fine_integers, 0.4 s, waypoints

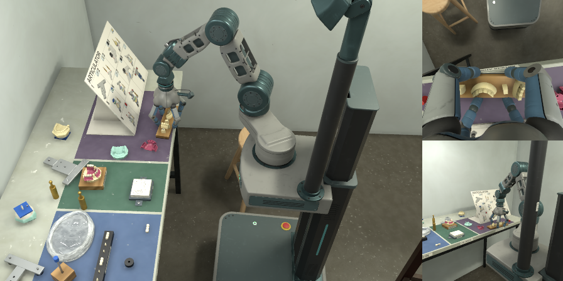R 483 -206 17, 0 0 -100, 75 66 0, 72, tips 0 -47 156, 46 0 157, 0 44 157, -44 0 157. Base. Camera 191 1115 1221, 6 -71 -70, -99 -10 2
48284,-20557,1708,-12959,-28614,-40,7220,0,-4671,15649,4644,0,15714,0,4449,15713,-4439,0,15695,0,0,0

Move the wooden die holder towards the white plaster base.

48287,-20561,1703,-12953,-28596,-24,8818,0,-5439,15652,5368,0,15714,0,5423,15719,-5425,0,15708,-20,0,0
